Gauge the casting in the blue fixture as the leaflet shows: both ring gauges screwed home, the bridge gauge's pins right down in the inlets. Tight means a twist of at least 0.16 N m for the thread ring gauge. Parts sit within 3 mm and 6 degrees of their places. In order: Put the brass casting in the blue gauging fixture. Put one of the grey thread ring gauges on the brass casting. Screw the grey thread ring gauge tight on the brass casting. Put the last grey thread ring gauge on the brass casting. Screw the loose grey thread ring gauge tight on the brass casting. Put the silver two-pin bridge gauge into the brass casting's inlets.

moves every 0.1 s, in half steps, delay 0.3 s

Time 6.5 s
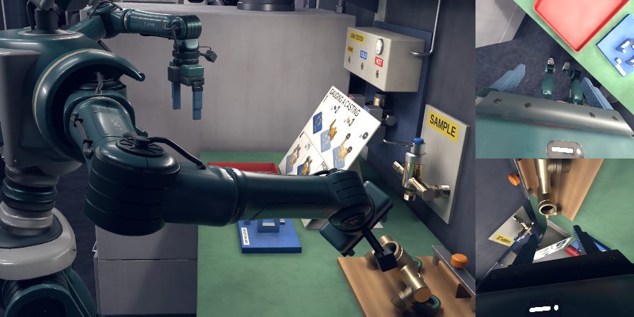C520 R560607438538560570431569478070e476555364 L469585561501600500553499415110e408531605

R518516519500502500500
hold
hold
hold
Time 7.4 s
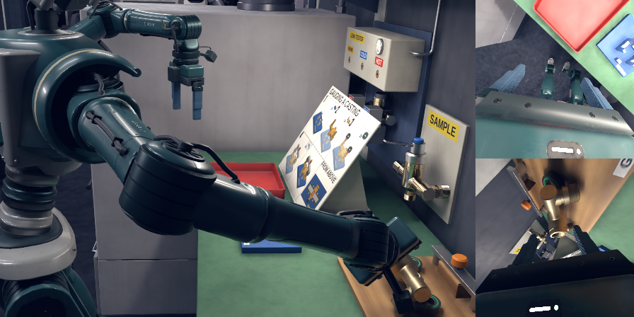C520 R572616436547553571429570494070e484556368 L469585561500600500553499415110e408531605

hold
R506514521500500500496
R511528541500502502500
R523534549
R528534544
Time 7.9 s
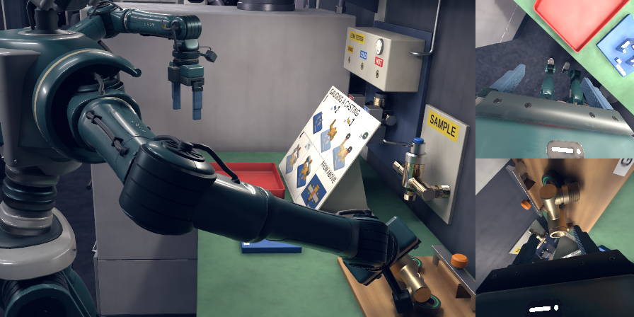C520 R572616436547553571429570494070e484556368 L469585561500600500553499415110e408531605

R525528538
R519522529
R514514520
R508508513
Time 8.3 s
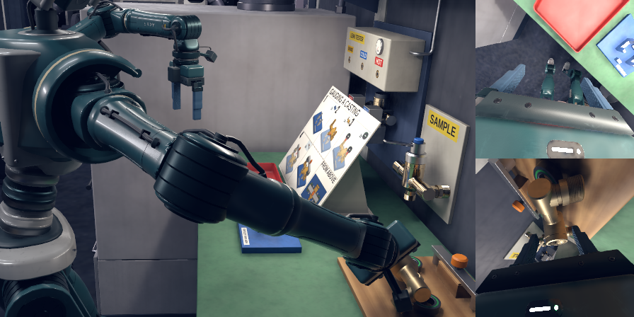C520 R575622444547553570428570495066e494555374 L469585561500600500553499415110e408531605

R503504506
hold
hold
R500500500502500500460
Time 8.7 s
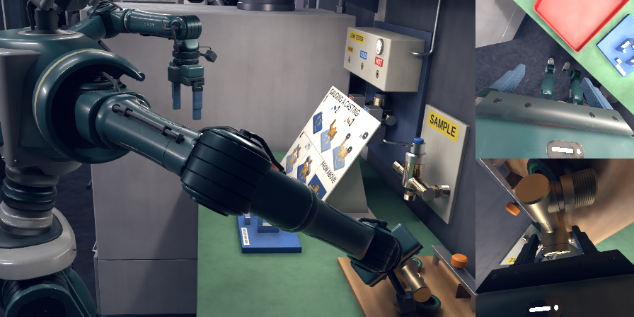C520 R579626450547554570428570495066e499555379 L469585561500600500553499415110e408531605

R500500500502500500460
R500502500500500500460
R500500500500500500460
R500500500500500500460
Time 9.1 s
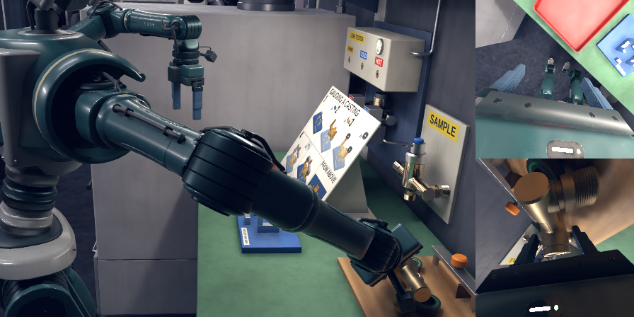C520 R579626450547553570428570495066e500556379 L469585561500600500553499415110e408531605

R498500500500500500490
R498498500500500500490
R498484500500500500490
R498466500e486496488
R497444505500500502500e479494483
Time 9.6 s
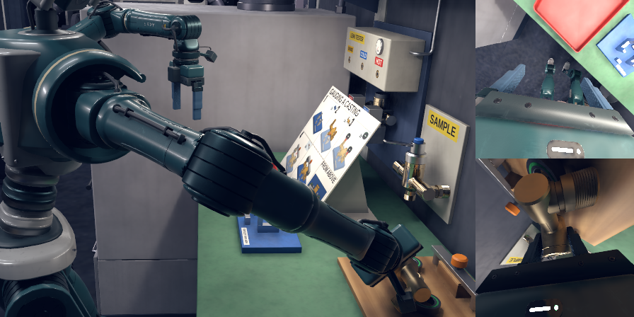C520 R579626450547553570429570496047e500556379 L469585561500600500553499415110e408531605

R488432512501502508500 L500500498
R472440527505506517500 L508502486495496495500
R458460540507508527500 L518502473490492488500
R451474547505510532500 L530504460487488482500
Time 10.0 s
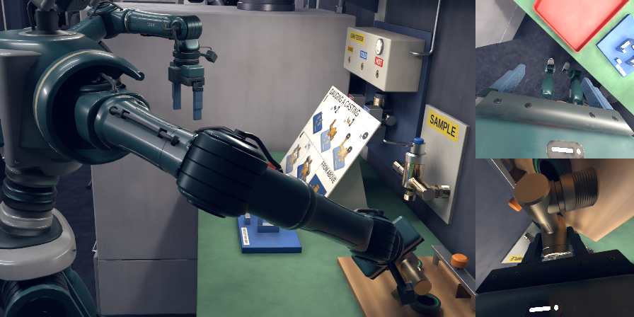C520 R579623450547554570428569495047e497555377 L469585561500600500553500415110e408532605

R454476549506510534500 L538504449482484479500
R452476549508510535500 L541504442480482477500
R450476549508510533500 L541504444479482475500
R448476550506510534500 L541504444479484475500e512508498
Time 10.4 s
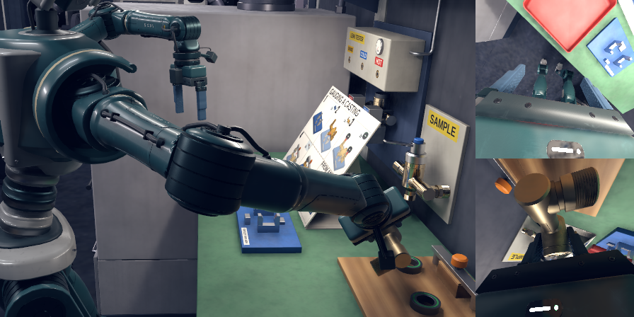C520 R571612458539561569416554500047e495553375 L473585556508599494557490418110e409533605

R448476552506510535500 L539502445479484475500
R450476551508510535500 L541502444481482475500
R450476549508510533500 L541502444481482475500
R450476549506510534500 L541502444479484475500
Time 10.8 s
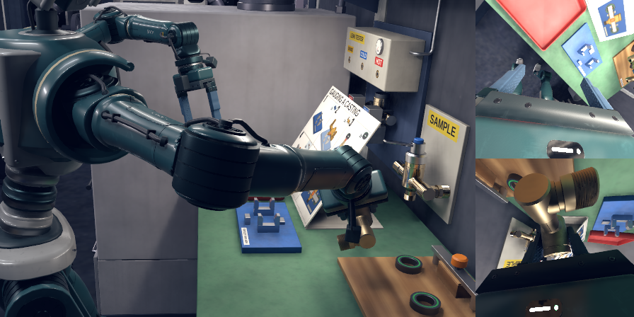C520 R560608468528567569405531509047e496552376 L482586544527595482563468429110e412535605

R450476549506510534500 L540502447479484475500
R450474549506510535500 L539502447479482475500
R450474549506510535500 L540500447482482477500e538520485
R448474552508510533500 L539500445482484477500e542526483
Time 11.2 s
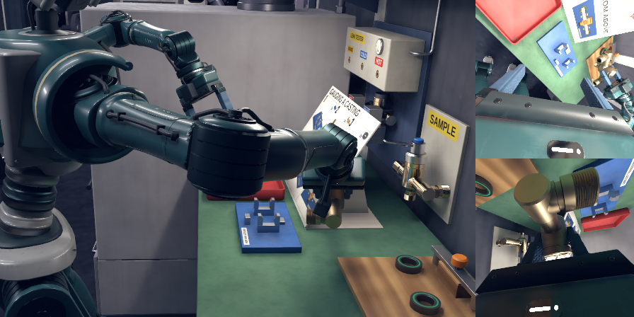C520 R550604479516570570402505517047e500550379 L491587532546585473564448444110e417538604

R450474549508510533500 L539500447479484475500e543538478
R450474549506508535500 L540500448479484475500e543554478
R451474547506508534500 L538498451482484477500e546562474
R458478542505508530500 L533498456484484478500e540558471
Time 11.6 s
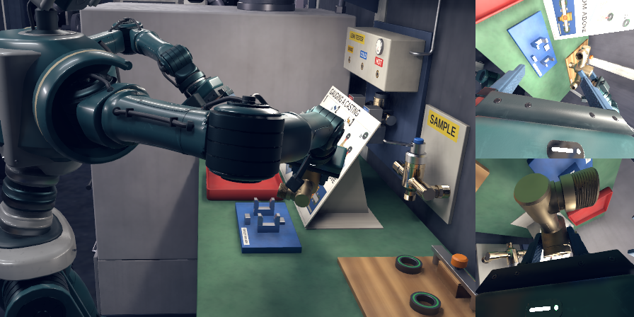C520 R540600489504570572405481524047e505547384 L499587522561573470560432458110e425543600

R467482532506506523500 L526498465487488482500e532548472
R479486518504504513500 L515498479492492489500e518528485
hold
L500498500500500498500
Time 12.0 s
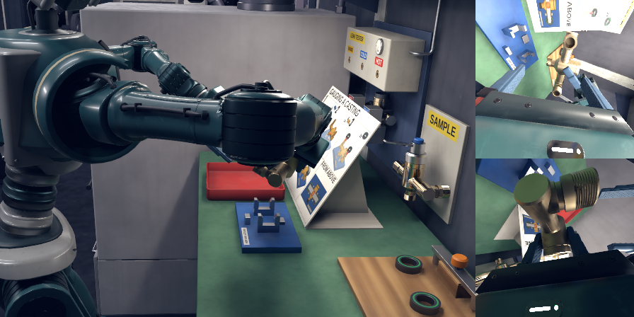C520 R529595500491566574416455530047e509544390 L509587510578555469550416478110e435554595

hold
L498500500
hold
hold
